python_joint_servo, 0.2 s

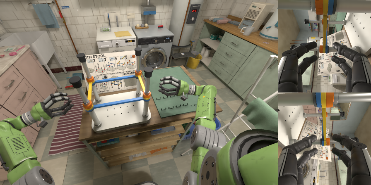R joints 38 -2 80 14 135 -127 -43, 564 -266 216, 45 89 0, 0 0 100, 34, tips 18 -25 147, 18 25 147, -18 25 147, -18 -25 146. L joints 37 -2 73 26 135 -125 -39, 568 254 216, 44 -90 0, 0 0 -100, 34, tips 18 25 146, 18 -25 146, -18 -25 147, -18 25 147. Torso joints 663. Base. Head -13 46. Camera 108 -19 671, 68 -16 -72, -23 -97 0
right.servo_j([0.667, -0.031, 1.395, 0.245, 2.362, -2.216, -0.742])
right.gripper.move(0.034)
right.move_thumb(0.018, -0.025, 0.147)
right.move_index(0.018, 0.025, 0.147)
right.move_middle(-0.018, 0.025, 0.147)
right.move_ring(-0.018, -0.025, 0.146)
left.servo_j([0.640, -0.040, 1.270, 0.452, 2.357, -2.186, -0.687])
left.gripper.move(0.034)
left.move_thumb(0.018, 0.025, 0.146)
left.move_index(0.018, -0.025, 0.146)
left.move_middle(-0.018, -0.025, 0.147)
left.move_ring(-0.018, 0.025, 0.147)
torso.move(0.663)
base.move(0.000, 0.000, 0.000)
head.move(-0.235, 0.800)

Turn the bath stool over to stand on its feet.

right.servo_j([0.569, 0.257, 1.174, 0.121, 2.478, -2.408, -0.672])
right.move_index(0.018, 0.026, 0.147)
right.move_middle(-0.018, 0.024, 0.147)
left.servo_j([0.545, 0.232, 1.091, 0.297, 2.477, -2.377, -0.625])
left.gripper.move(0.035)
left.move_thumb(0.018, 0.025, 0.147)
left.move_index(0.018, -0.025, 0.147)
